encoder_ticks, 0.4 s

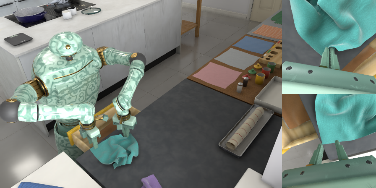R joints 137 36 -120 111 -98 85 -42, 517 -169 833, 0 -1 -100, 99 -10 0, 35. L joints 123 6 -111 78 -97 88 -28, 577 -4 808, 0 0 -100, -93 -36 0, 3. Torso joints 142. Base. Camera 1297 -563 1734, -58 55 -60, 72 69 -6
3604,2463,682,3313,934,3011,1565,35,3453,2111,785,2937,940,3055,1734,3,142,0,0,2048

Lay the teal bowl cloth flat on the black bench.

3562,2450,676,3317,905,2976,1605,35,3453,2111,785,2937,940,3055,1734,6,142,0,0,2048
